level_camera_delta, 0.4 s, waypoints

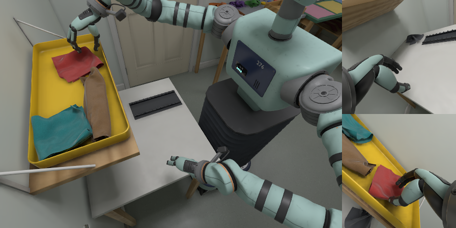R -258 322 493, -14 99 -7, -89 -16 -42, 36, tips 12 15 105, 18 63 105, 4 63 105. L 51 597 222, -10 94 33, 97 17 -19, 40, tips 13 -13 105, 18 -66 105, 3 -66 106. Base. Camera 709, 2 80 59, 100 -3 0

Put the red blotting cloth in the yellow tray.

R497481499501494498505t500496500i500504500m500504500 L500500500t500500500i500500500m500500500 B500500500
